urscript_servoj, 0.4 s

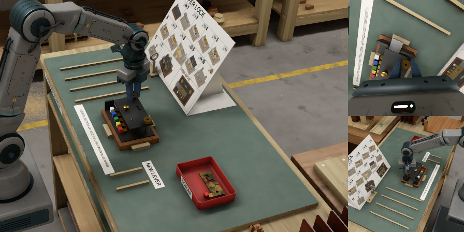R joints -19 17 -8 103 3 59 73, 517 101 975, 1 1 -100, 90 45 1, 24. Torso joints 438. Base. Camera -88 -1337 2104, 37 70 -61, 90 -43 6
servoj([-0.3246, 0.2937, -0.1350, 1.8059, 0.0527, 1.0382, 1.2784])
rq_move(199)
set_torso([0.438])
set_base([0.000, 0.000, 0.0000])

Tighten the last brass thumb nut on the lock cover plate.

servoj([-0.4523, 0.3012, -0.2977, 1.8111, 0.1153, 1.0326, 2.2078])
rq_move(219)
set_base([0.000, 0.000, -0.0005])
